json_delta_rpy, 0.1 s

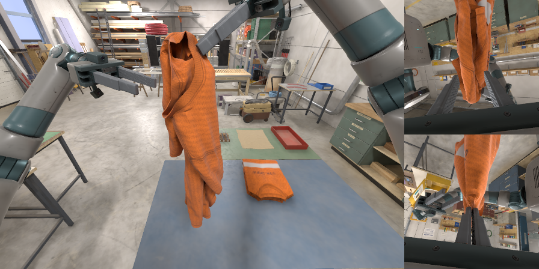R 507 0 1667, -28 77 -58, -94 -35 0, 3. L 539 149 1582, -38 -91 -17, 92 -38 0, 57. Base. Head 0 31. Camera 148 1 1679, 85 0 -53, 0 -100 0

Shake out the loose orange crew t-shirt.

{"right": {"grip": 0.00}, "left": {"position": {"x": -4.0, "y": -4.5, "z": -1.0}, "rotation": {"roll": 0.2, "pitch": 0.0, "yaw": 0.0}, "grip": 0.54}}
